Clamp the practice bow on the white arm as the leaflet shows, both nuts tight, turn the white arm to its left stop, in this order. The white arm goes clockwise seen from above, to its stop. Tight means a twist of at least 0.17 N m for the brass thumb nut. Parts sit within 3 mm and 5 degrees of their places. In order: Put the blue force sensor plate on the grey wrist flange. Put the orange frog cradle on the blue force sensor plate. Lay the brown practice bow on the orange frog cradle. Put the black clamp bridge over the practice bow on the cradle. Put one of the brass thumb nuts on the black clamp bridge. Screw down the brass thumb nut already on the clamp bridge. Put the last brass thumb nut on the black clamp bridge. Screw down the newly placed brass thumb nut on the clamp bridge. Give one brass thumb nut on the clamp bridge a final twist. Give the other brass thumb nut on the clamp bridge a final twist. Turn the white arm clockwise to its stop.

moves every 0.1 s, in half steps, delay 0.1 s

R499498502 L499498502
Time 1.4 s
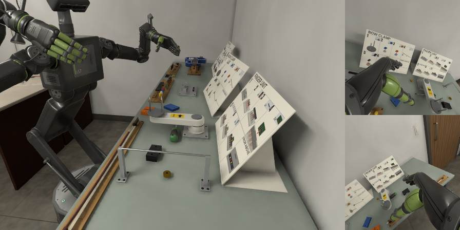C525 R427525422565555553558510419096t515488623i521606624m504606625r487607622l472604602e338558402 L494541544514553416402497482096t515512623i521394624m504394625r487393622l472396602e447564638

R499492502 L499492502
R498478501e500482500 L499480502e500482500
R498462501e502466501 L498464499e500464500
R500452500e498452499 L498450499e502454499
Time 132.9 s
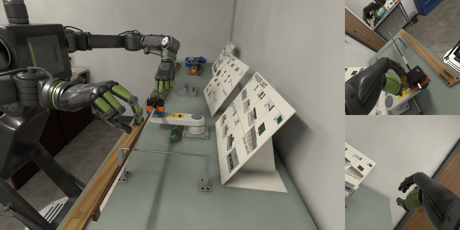C525 R478553345569570481567428482020t515529624i523564625m507565625r490540566l478539559e363526321 L489575462500600499540500592016t517469624i524438625m507437625r490457556l478458551e451532534

L497498503502614501500t499498500i500501500m500501500e530488373
L497496503502584501500t500502500i500499500m500498500
L498496501502504499500t500503500i500497500m500496500
L497496503502426499500i500497500
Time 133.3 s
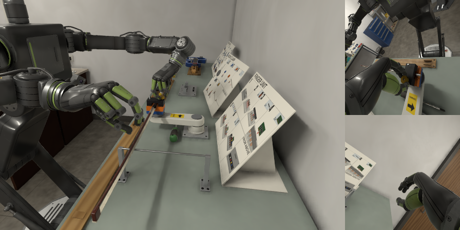C525 R478553345569570481568429482020t515529624i523564625m507565625r490540566l478539559e363526321 L489575462500600499588501548020t518471624i524437625m507436625r490457556l478458551e455531519

L496496507502394501500m500498500e475502609
L496496507500388500500
L497496503500390500500t499501500r500501502l500501501
L498496499500396500500i500499500r500502503l501502503e466474575
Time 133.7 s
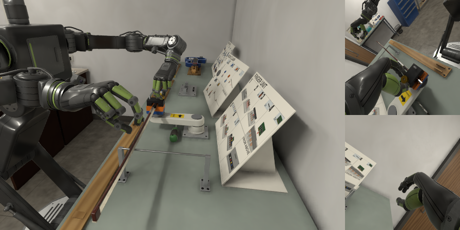C525 R478553346569570481568428482020t515529624i523564625m507565625r490540566l478539559e363526321 L489574463500600500530500596024t517472624i524435625m507433625r490458556l478458551e448531542

L496498499498408499500t499501500i500498500m500499500r500502506l501502505
L496498499498418499500t499501500r500501504l500500504
L496498501500424500500l500500502e486462521
L498496501500426500500r500500502l500500502
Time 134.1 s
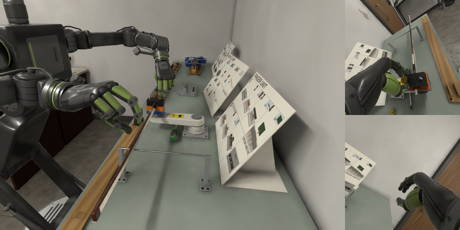C525 R478553345569570481567428482020t515529624i523564625m507565625r490540566l478539559e363526321 L489575462500600500463500593026t516474624i524433625m507432625r490460562l478460556e444523550

L498498501500426500500r500500502e499464496
L496500499500424500500r500500502l500500502
L498498499500420500500r500500502l500500502e515478469
L498498499500412500500r500500502
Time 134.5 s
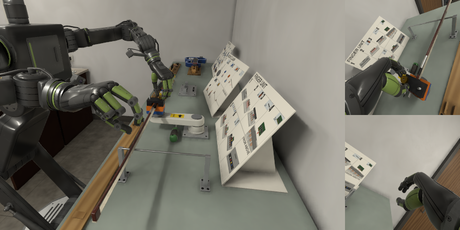C525 R478553345569570481568428482020t515529624i523564625m507565625r490540566l478539559e363526321 L488575462500600500419500559027t516474624i524433625m507432625r490460564l478460558e445517548

L498498499500404500500r500500502
L500498500500394500500e535486414
L500498500500388500500
L500500500502388501500t499499500i500501500m500502500
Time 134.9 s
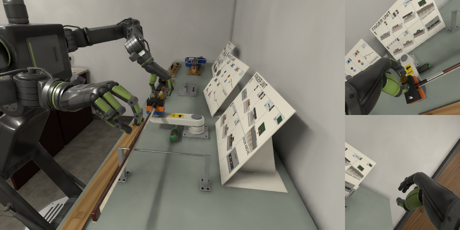C525 R478553345569570481568428482020t515529624i523564625m507565625r490540566l478539559e363526321 L489575462500600499401500488027t516474624i524433625m507432625r490460566l478460559e451514532

L499502502501388502500t499496500i500504500m500504500e524500395
L497504503501388502500e513478398
L497500503501422502500t500496500i500504500m500499500e503470424
L495498503502466501500t500499500i500501500m499500500
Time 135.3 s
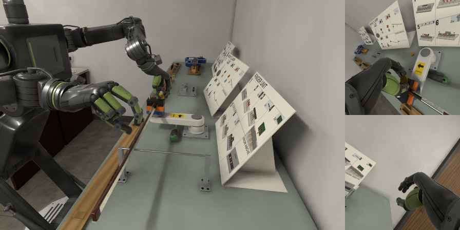C525 R478553345569570481567428482020t515529624i523564625m507565625r490540566l478539559e363526321 L489575462501600499439500421021t515470624i524436625m507434625r490460566l478460559e454511513

Lt501496499i500501500m499504499r500500499l501500500
Lt501493498i499503499m500506498r500500497l501500498
L497498503t501491497i499504498m500506498
L498498501499532502500t501490497i499506498r500500497l501500497
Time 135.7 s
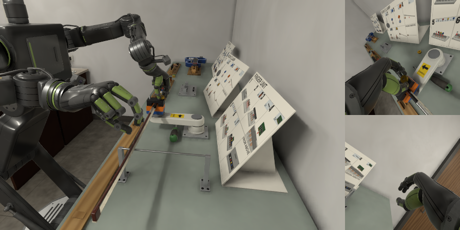C525 R478553345569570481567428482020t515529624i523564625m507565625r490540566l478539559e363526321 L489575462501600500445501416018t515469624i524436625m506435625r490460564l479460558e454511512

L498498501499578502500t501490497r500500497
L497498503498604499500t500492498i499505499r500500497l500500498e484484583
L497498503498612499500r500500497l500500498
L498498501498612499500t500490497m500505498r500500497l500500498e473498594
